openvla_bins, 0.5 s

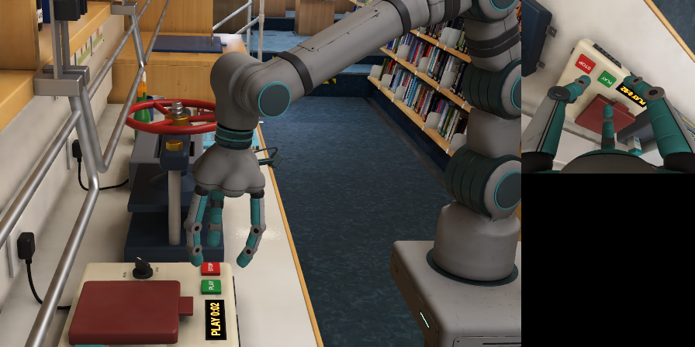R -70 121 1132, -14 93 33, 21 36 -91, 70, tips 0 -48 189, 38 21 189, -37 21 189. Camera 663, 4 -94 -35

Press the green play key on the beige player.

179 67 110 129 128 128 255 128 112 123 142 136 122 113 137 123
